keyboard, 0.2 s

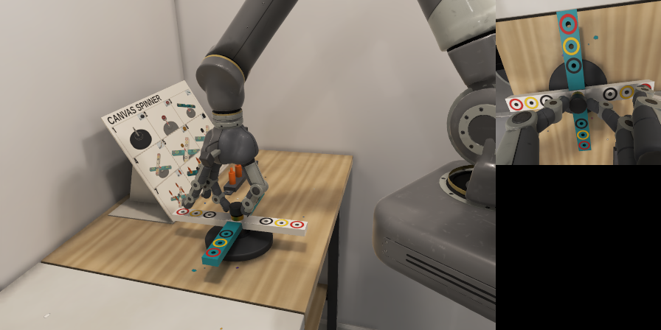R -53 410 770, 0 100 -1, -88 1 48, 26, tips 0 -27 176, 30 103 174, 0 23 178, -30 96 176. Base. Camera 508, -2 39 92, 100 6 0

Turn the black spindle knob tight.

> w2 e24 x14
